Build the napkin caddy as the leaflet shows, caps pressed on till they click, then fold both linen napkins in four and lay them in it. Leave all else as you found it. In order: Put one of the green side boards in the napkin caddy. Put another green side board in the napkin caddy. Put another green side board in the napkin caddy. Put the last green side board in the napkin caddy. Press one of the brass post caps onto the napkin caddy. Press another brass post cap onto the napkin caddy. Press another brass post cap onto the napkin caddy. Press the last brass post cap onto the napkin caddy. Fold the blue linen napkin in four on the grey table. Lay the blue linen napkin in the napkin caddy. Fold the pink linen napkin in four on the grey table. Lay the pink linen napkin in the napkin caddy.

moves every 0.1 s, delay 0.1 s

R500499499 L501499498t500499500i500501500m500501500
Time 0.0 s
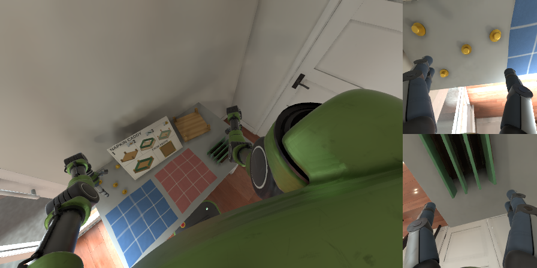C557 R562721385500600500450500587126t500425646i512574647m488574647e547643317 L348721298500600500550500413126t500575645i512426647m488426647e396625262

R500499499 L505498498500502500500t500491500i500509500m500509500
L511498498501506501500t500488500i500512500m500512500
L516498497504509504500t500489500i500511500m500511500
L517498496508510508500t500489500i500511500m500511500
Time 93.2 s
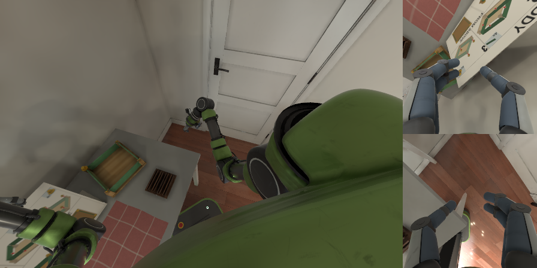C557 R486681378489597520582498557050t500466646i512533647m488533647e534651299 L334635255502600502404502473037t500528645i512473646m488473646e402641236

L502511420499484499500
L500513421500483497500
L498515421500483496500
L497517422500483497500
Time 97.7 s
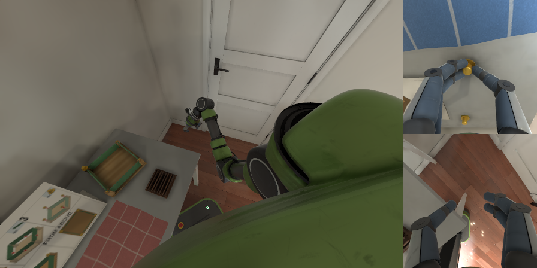C557 R486681379489597520582497557050t500466646i512533647m488533647e534651300 L327706149503600505447506415008t500512645i512488647m488485646e412647198

L523474548500508500500
L529481561500511500500t500490496i500508497m500507498
L533489570500513500500t500489495i500509496m500508497
L534493573501514500500t500488495i500510496m500509497
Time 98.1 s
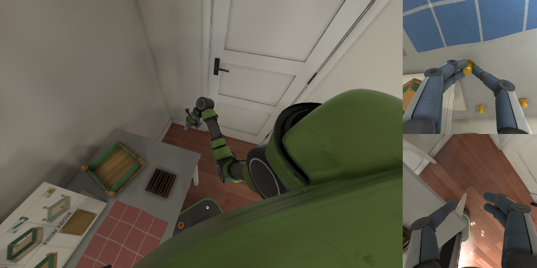C557 R486681379489597520582497557050t500466646i512533647m488533647e534651300 L333698163504600504441506419008t500512645i512488647m488485646e421652205

L534496574501515500500
L534497574501516500500i500509497
L533496574501518500500
L532494574501520499500
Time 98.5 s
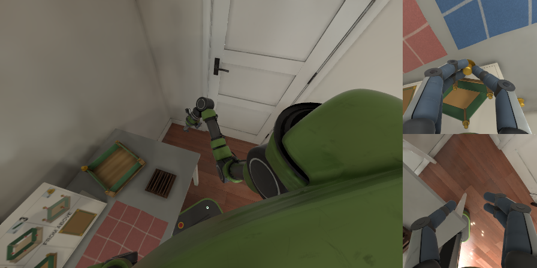C557 R485681379489597520582497557050t500466646i512533647m488533647e533651299 L344696187504600504428505431007t500512645i512489646m488485646e437655213

L531491574501522499500
L530488575501523499500
L528486575501524500500
L527484575501524500500
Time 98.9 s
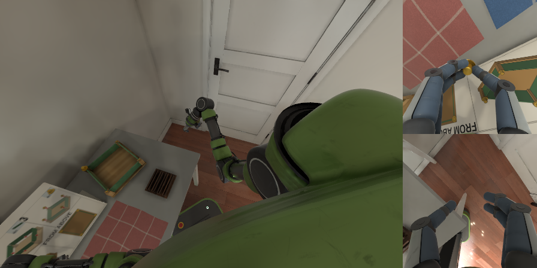C557 R485681379489597520582497557050t500466646i512533647m488533647e533651299 L354693213505600502413506450007t500512645i512489646m488486646e450656215

L525482575501525500500
L524481575501526499500
L520481576501526499500
L516482578501526499500
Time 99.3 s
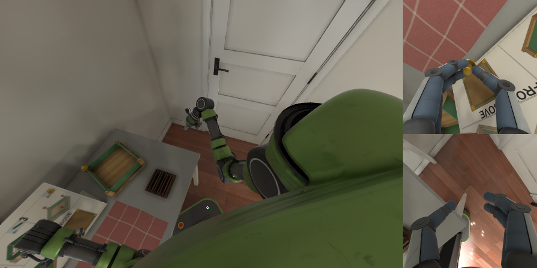C557 R485681379489597520582497557050t500466646i512533647m488533647e533651299 L362687238506600500403505477007t500512645i512489646m488486646e454656213

L512484579501525500500
L508486580501523500500
L505487581501521499500
L502488582502519499500
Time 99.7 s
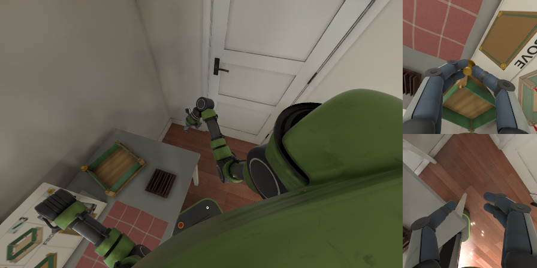C557 R485681379489597520582497557050t500466646i512533647m488533647e533651299 L367682264506600498400506506007t500512645i512489646m488486646e446656216

L499489582501518499500
L497490581501516500500
L495491581501514500500
L494492581501513500500
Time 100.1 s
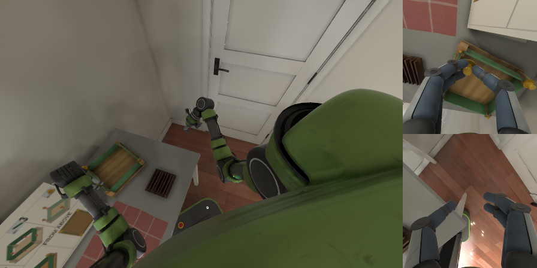C557 R485681379489597520582497557050t500466646i512533647m488533647e533651299 L367678292506600497404507527007t500512645i512489646m488486646e435654229

L492492581501511500500
L491493580501510500500
L490495580501509500500
L490497580501509500500
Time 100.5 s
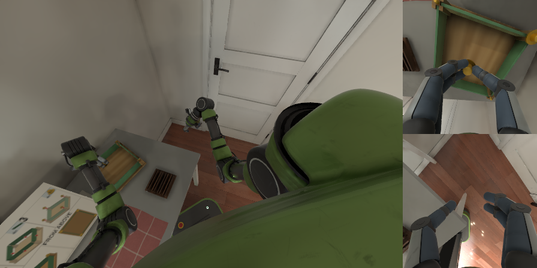C557 R486681378489597520582497557050t500466646i512533647m488533647e533651299 L364676319506600496409507540007t500512645i512489646m488486646e425647247

L490499580502508500500
L491502577502507501500
L492508565502505501500
L494514550501504501500
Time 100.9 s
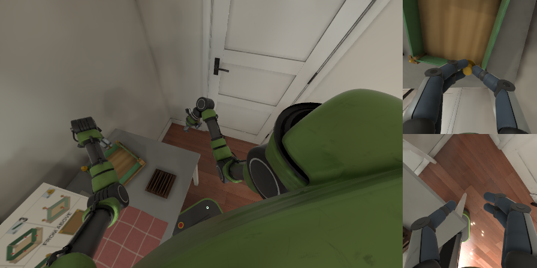C557 R486681378489597520582497557050t500466646i512533647m488533647e534651299 L361676346506600496413507549007t500512645i512489646m488486646e417634266

L496521530
L498524515
L499522504
L499516500
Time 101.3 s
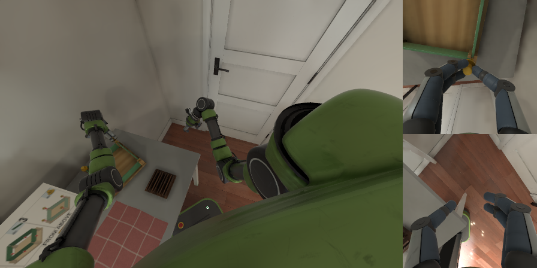C557 R486681378489597520582498557050t500466646i512533647m488533647e534651298 L360682360506600496415507552007t500512645i512489646m488486646e414624276

L500509499
hold
hold
hold
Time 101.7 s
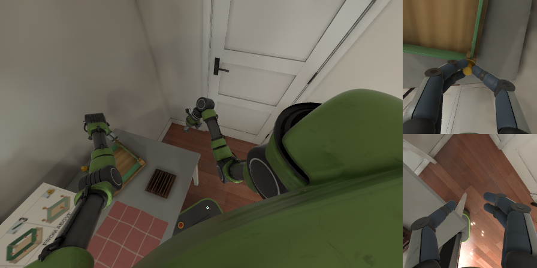C557 R486681378489597520582498557050t500466646i512533647m488533647e534651298 L359687360505600497415506552007t500512645i512489646m488486646e413624277

hold
L499500498501501500500
L498502498502501501500
L497504497
L498505498
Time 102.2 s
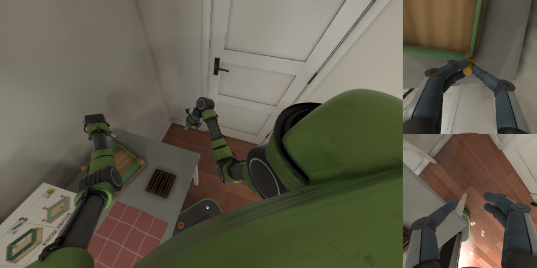C557 R486681378489597520582498557050t500466646i512533647m488533647e534651298 L359687360505600498415505553007t500512645i512489646m488486646e413624276

L499505498
L500505499
hold
L500502498t500489495i500508497m500508497
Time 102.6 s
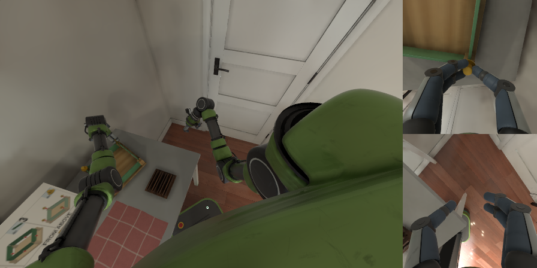C557 R486681378489597520582498557050t500466646i512533647m488533647e534651298 L358689360504600498415504553007t500512645i512489646m488486646e413624276

Lt500492497i500505498m500506498
hold
hold
L501507498i500506498
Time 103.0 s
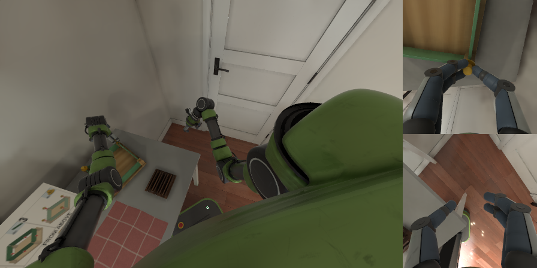C557 R486681378489597520582498557050t500466646i512533647m488533647e534651298 L358690360504600498415504553008t500512645i512489646m488486646e413624276

L501514498
L500519498t500491496
L501522498t500490496i500507498m500508498
L500523497t500488495i500509497
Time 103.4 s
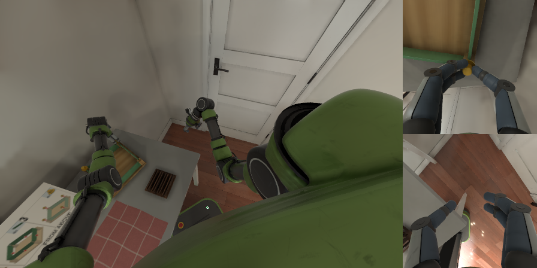C557 R485681379489597520582498557050t500466646i512533647m488533647e533651299 L357691361504600499415504553007t500511645i512488646m488485646e412624278

L501523497m500509498
L500518497
L501511497
L501505496
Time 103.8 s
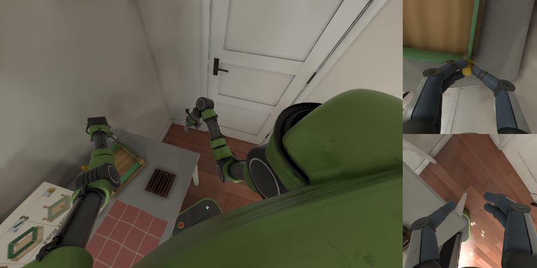C557 R485681379489597520582498557050t500466646i512533647m488533647e532651301 L356692362504600499415504553007t500511645i512488645m488485645e410622280

L501499496
L501498497
hold
hold
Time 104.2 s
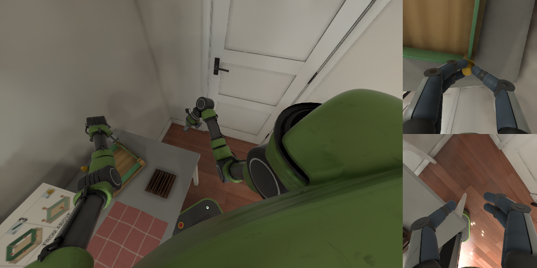C557 R486681378489597520582498557050t500466646i512533647m488533647e533651299 L358691360505600498415505553007t500511645i512488646m488485646e413623277

hold
Lt500489495i500508497m500508497
Lt500487494i500508497m500508497
Lt500493498i500504499m500504499
L501498497t500500501i500501500m500500501
Lt500502500i500499500m500499500
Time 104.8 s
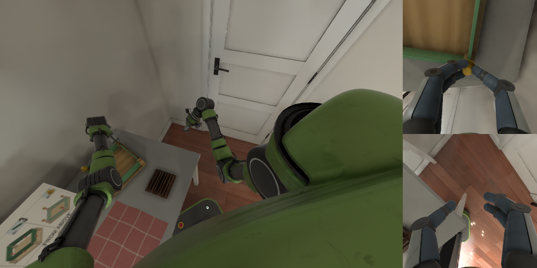C557 R486681378489597520582498557050t500466646i512533647m488533647e534651298 L358691360504600499415504553007t500511645i512489646m488485646e413624276

L500498498t500503500i500497500m500497500
L500494499t500503499i500496500m500496500
L500486499t500509499i500491500m500492500
L501474495t500513500i500487500m500488500
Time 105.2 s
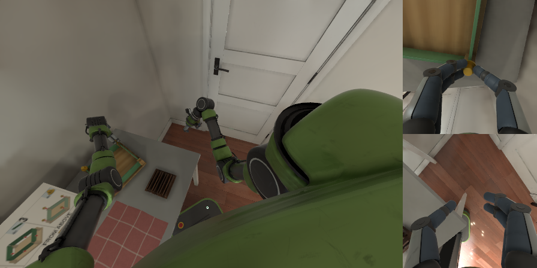C557 R486681378489597520582498557050t500466646i512533647m488533647e534651298 L358690360504600498415505553013t500515646i512486646m488482647e413624276

L503462487500499500500m500492500
L506456473500498501500m500497500
L511458454500496501500
L515464440500495501500
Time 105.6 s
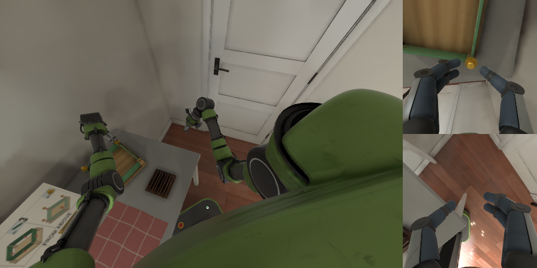C557 R486681378489597520582498557050t500466646i512533647m488533647e534651298 L359680357504600499415504552036t500527646i512474646m488473647e415628273

L516469431500494500500
L517473428500493500500
L517474428500492500500
L517475428499492500500
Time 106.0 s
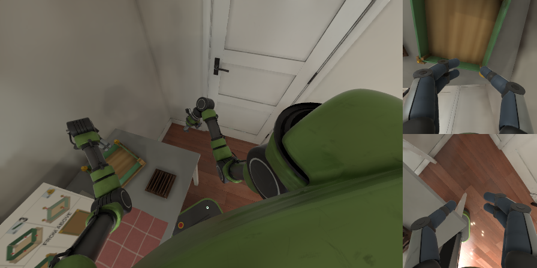C557 R486681378489597520582498557050t500466646i512533647m488533647e534651299 L364668336503600500412502547037t500528646i512474646m488473647e421641258

L517475428499492500500
L516475429499491500500
L516476432499491501500
L514479441499492500500
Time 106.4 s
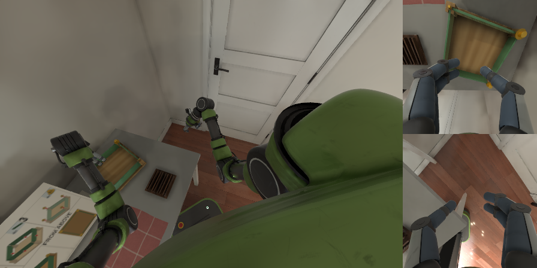C557 R486681378489597520582498557050t500466646i512533647m488533647e533651299 L369660312502600501408501538037t500528646i512474646m488473647e427649244

L511484454499494500500
L507489468499495500500
L505493480
L503496488499498500500
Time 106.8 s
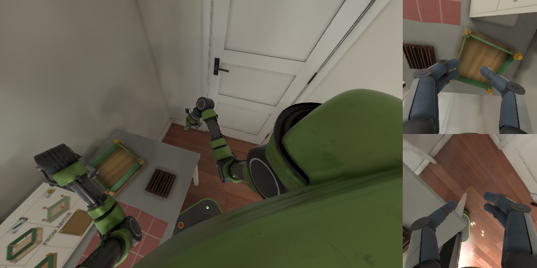C557 R485681379489597520582498557050t500466646i512533647m488533647e533651299 L373654295501600501405501530037t500528646i512474646m488473647e431652237

hold
hold
hold
hold
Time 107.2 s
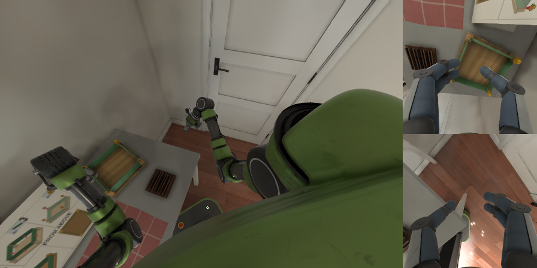C557 R485681378489597520582498557050t500466646i512533647m488533647e533651299 L374653292501600500404501529037t500528646i512474646m488473647e431652235

B500501501
B497508510
B493520526
B487534543
B483545556
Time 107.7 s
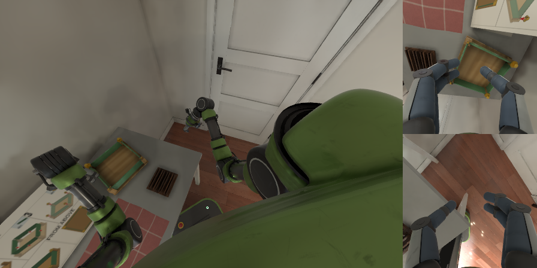C557 R485681377488597519582498557050t500466646i512533647m488533647e531651297 L373652291501600499404501529037t500528646i512474646m488473647e429652233

B480552564
B480552566
B481548561
B485538550
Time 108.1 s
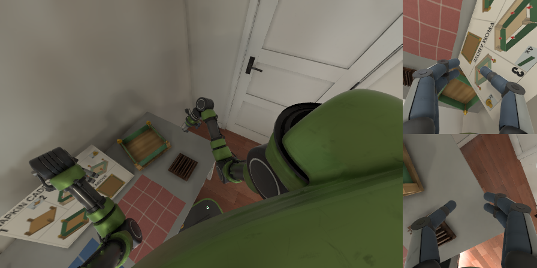C557 R486681378489597520582497557050t500466646i512533647m488533647e535651299 L374653292502600500404502529037t500528646i512474646m488473647e433652236

B490526534
B496511516
hold
hold
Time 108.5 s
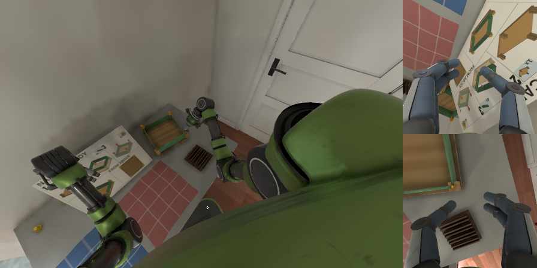C557 R487680380489597520582497557050t500466646i512533647m488533647e535651301 L375653294502600500404501529037t500528646i512474646m488473647e433652238

hold
hold
hold
hold
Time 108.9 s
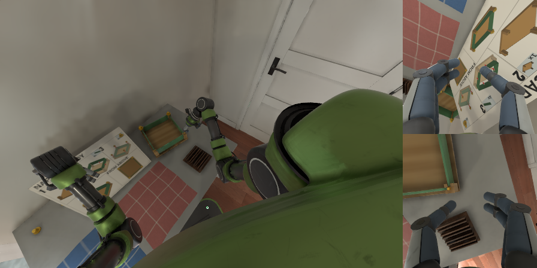C557 R485681378489597520582498557050t500466646i512533647m488533647e533651298 L374653292501600500404501529037t500528646i512474646m488473647e431652234

hold
hold
hold
hold
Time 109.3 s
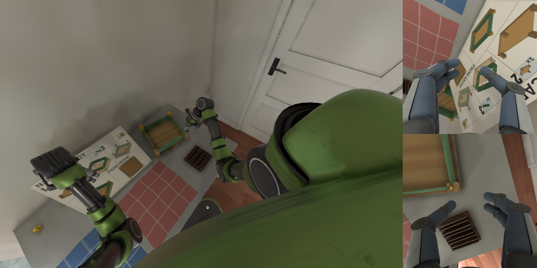C557 R486681379489597520582497557050t500466646i512533647m488533647e534651299 L374653292501600500404501529037t500528646i512474646m488473647e431652236

hold
hold
R501498498 L496501492500499500500
R503498497 L491505484500497500500
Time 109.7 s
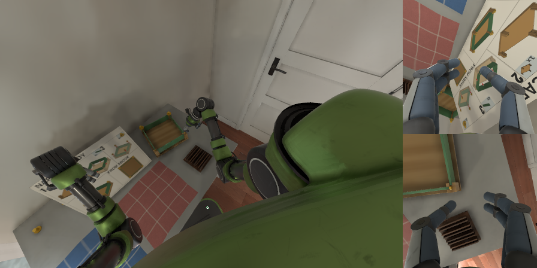C557 R486681378489597520582498557050t500466646i512533647m488533647e533651299 L374653292501600500404501529037t500528646i512474646m488473647e431652236

R506498494501501501500 L481512468500494499500
R509499491501503502500 L473520455500491499500
R510498488503504503500 L463526446500488499500
R511497487504505504500 L456529444500486499500
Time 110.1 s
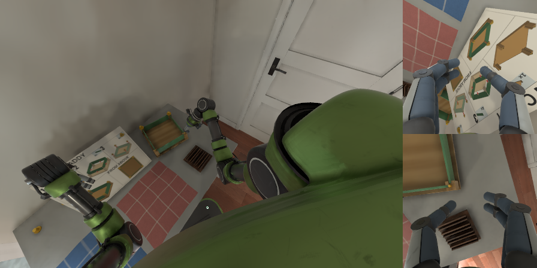C557 R487680377488597521583498556050t500466646i512533647m488533647e534652297 L369656284502600500403502523037t500528646i512474646m488473647e432653231

R510494487505506505500 L449530447499486499500
R509492488505506506500 L444529451499486499500
R508490487505505505500 L439529457499486500500
R507489487504504504500 L436528461500487500500
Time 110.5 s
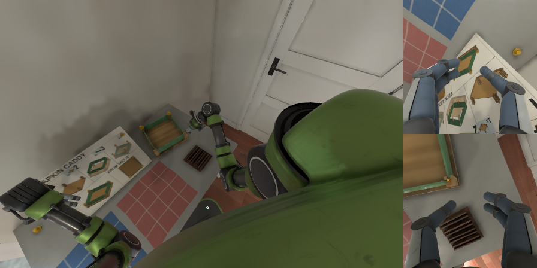C557 R490679373485595527586500551050t500466646i512533647m488533647e538654289 L352666266504600500400504507037t500528646i512474646m488473647e431654226

R507488487503503503500 L433527464500488500500
R506488488502503503500 L431525467500490500500
R506488487 L429523470500491501500
R505488487501501501500 L427522474500493501500
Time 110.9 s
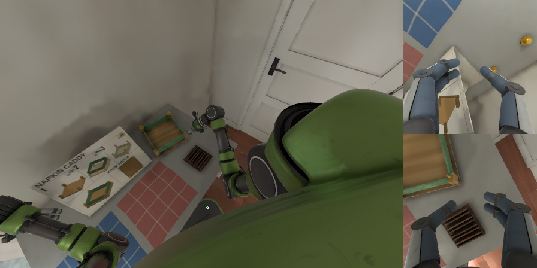C557 R492675369482593531588502547050t500466646i512533647m488533647e540655283 L330676253506600501400506493037t500528646i512474646m488473647e420651226

R506489487501500501500 L426522477499494501500
R506489488 L427523480499496500500
R505489488 L433527482
R505490489 L442531486500498501500
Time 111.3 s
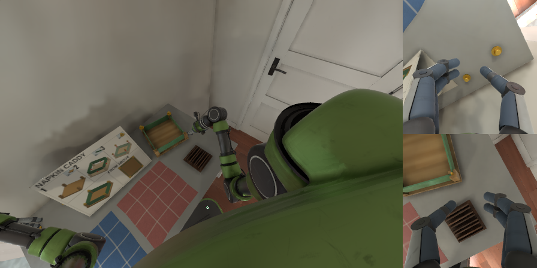C557 R494671365481593532589502546050t500466646i512533647m488533647e541656279 L305684245506600501401506485037t500528646i512474646m488473647e402643227

R504492491 L460532491
R504494493 L477530495
R504496495 L491523499
L498516500
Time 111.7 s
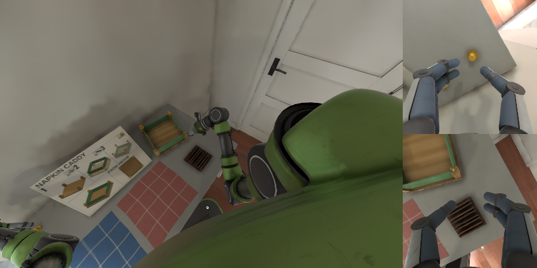C557 R495668362480593532589502546050t500466646i512533647m488533647e542656278 L290696241507600501402507483037t500528646i512474646m488473647e388634227

R503499498 L500508501
hold
hold
hold
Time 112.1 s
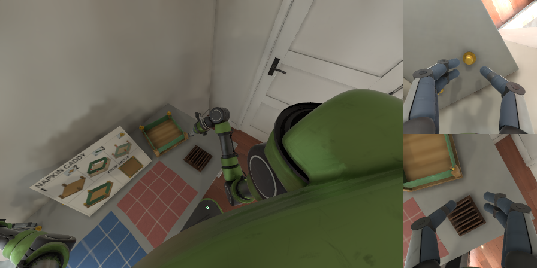C557 R496668361480593532589502546050t500466646i512533647m488533647e542656277 L288700241506600501402506483037t500528646i512474646m488473647e387633227

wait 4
L501498500
hold
hold
L503504498t500495500i500504500m500505500
L504510497
R502500500 L505516496t500495500i500504500m500505500
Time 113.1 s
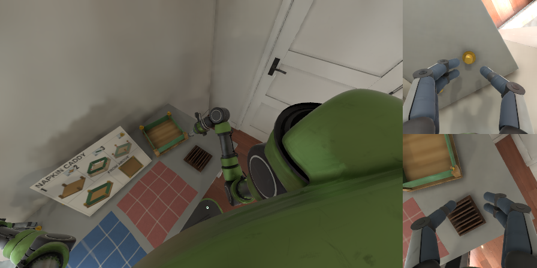C557 R496668361481593532589502546050t500466646i512533647m488533647e542656277 L288700241506600501402506483035t500527646i512474646m488474647e387633227

L503517497t500495500i500504500m500505500
L502515498t500495500i500504500m500505500
L502511499t500495500i500504500m500505500
L501506499t500495500i500504500m500505500
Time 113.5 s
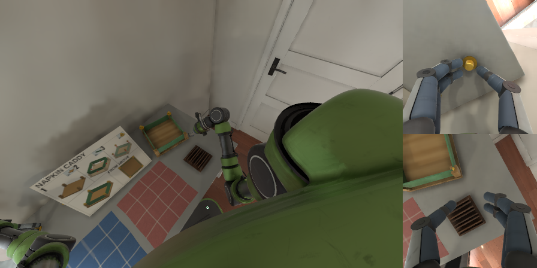C557 R496668361481593532589502546050t500466646i512533647m488533647e542656277 L289706240506600501402506483023t500520646i512479646m488481647e387633227

L501503499t500495500i500504500m500505500
L501500500501500500500t500495500i500504500m500505500
Lt500495500i500504500m500505500
Lt500499500i500504501m500505500
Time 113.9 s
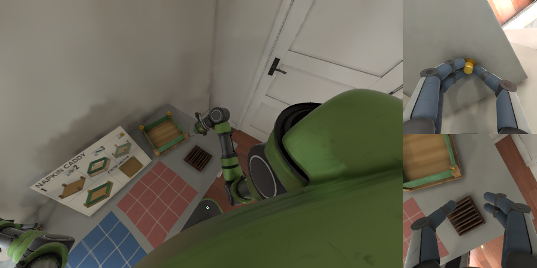C557 R496668361481593532589502546050t500466646i512533647m488533647e542656277 L289708240506600501402506483012t500514646i512484646m488486647e387632227

Lt500497499i500501500m500502499
Lt500493497i500504498m500505498
R501499500 Lt500487494i500507496m500508496
L501499499t500487494i500509496m500509496
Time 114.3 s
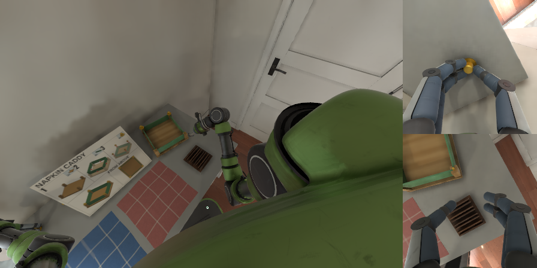C557 R496668361481593532589502546050t500466646i512533647m488533647e542656277 L289708240506600502402506483009t500513646i512485647m488488647e386632227

L501497499i500510497m500510496
L502490499i500510497
L504482500
L515472502
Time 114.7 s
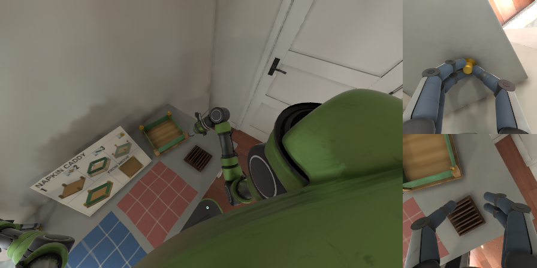C557 R496668361481593532589502546050t500466646i512533647m488533647e542656277 L289708240506600502402506483007t500511645i512485646m488489646e387633226

L529465504
L549464506
L563467508
L573473510500501499500
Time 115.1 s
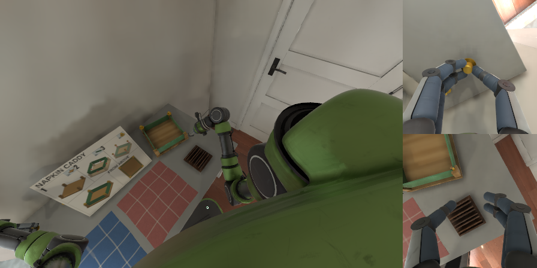C557 R496668361481593532589502546050t500466646i512533647m488533647e542656277 L297698241505600502402506483007t500511645i512486646m488489646e396640226

L576478510500502499500
L577482512500503499500
L577484513500503499500
L576485518500505499500
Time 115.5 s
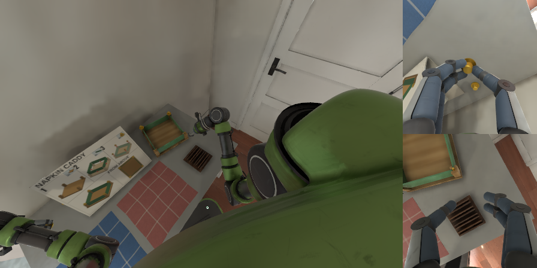C557 R496668361481593532589502546050t500466646i512533647m488533647e542656277 L321689244505600502401505485007t500511645i512486646m488489646e417651224

L575485523500507499500
L572486529500510499500
L570486535500512499500
L566487541500515499500
